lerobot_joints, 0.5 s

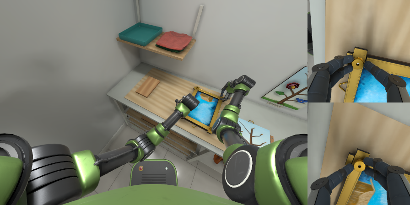R joints 35 39 68 18 -74 151, 637 -579 855, -4 0 -100, -99 11 4, 21, tips 0 -19 145, 12 18 147, -12 19 146. L joints -51 29 86 -15 -80 -158, 482 -224 854, -3 3 -100, 90 -44 -4, 21, tips 0 19 145, 12 -19 146, -12 -18 146. Torso joints 543. Base. Head 0 55. Camera 106 -3 1538, 57 0 -82, 0 -100 0
{"right_j1.pos": 35.3, "right_j2.pos": 38.9, "right_j3.pos": 68.4, "right_j4.pos": 18.0, "right_j5.pos": -73.5, "right_j6.pos": 151.3, "right_grip.pos": 16, "right_thumb_x.pos": 0.0, "right_thumb_y.pos": -19.2, "right_thumb_z.pos": 144.7, "right_index_x.pos": 11.5, "right_index_y.pos": 18.2, "right_index_z.pos": 146.5, "right_middle_x.pos": -11.5, "right_middle_y.pos": 18.7, "right_middle_z.pos": 145.8, "left_j1.pos": -50.6, "left_j2.pos": 28.7, "left_j3.pos": 85.8, "left_j4.pos": -15.3, "left_j5.pos": -79.8, "left_j6.pos": -157.8, "left_grip.pos": 17, "left_thumb_x.pos": 0.0, "left_thumb_y.pos": 19.4, "left_thumb_z.pos": 145.4, "left_index_x.pos": 11.5, "left_index_y.pos": -19.3, "left_index_z.pos": 146.0, "left_middle_x.pos": -11.5, "left_middle_y.pos": -18.4, "left_middle_z.pos": 146.5, "t1.pos": 542.9, "forward.pos": 0.0, "left.pos": 0.0, "turn_left.pos": 0.0, "pan.pos": 0.1, "tilt.pos": 55.1}

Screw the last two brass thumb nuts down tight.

{"right_j1.pos": 38.0, "right_j2.pos": 52.3, "right_j3.pos": 43.6, "right_j4.pos": 37.8, "right_j5.pos": -100.7, "right_j6.pos": 85.5, "right_grip.pos": 6, "right_thumb_x.pos": 0.0, "right_thumb_y.pos": -9.1, "right_thumb_z.pos": 141.0, "right_index_x.pos": 11.5, "right_index_y.pos": 9.7, "right_index_z.pos": 143.8, "right_middle_x.pos": -11.5, "right_middle_y.pos": 11.3, "right_middle_z.pos": 144.1, "left_j1.pos": -53.9, "left_j2.pos": 38.2, "left_j3.pos": 69.6, "left_j4.pos": -39.9, "left_j5.pos": -108.0, "left_j6.pos": -96.5, "left_grip.pos": 14, "left_thumb_x.pos": 0.0, "left_thumb_y.pos": 17.7, "left_thumb_z.pos": 145.4, "left_index_x.pos": 11.5, "left_index_y.pos": -17.4, "left_index_z.pos": 146.1, "left_middle_x.pos": -11.5, "left_middle_y.pos": -16.3, "left_middle_z.pos": 146.4, "t1.pos": 542.9, "forward.pos": 0.0, "left.pos": 0.1, "turn_left.pos": 0.0, "pan.pos": 0.1, "tilt.pos": 55.0}
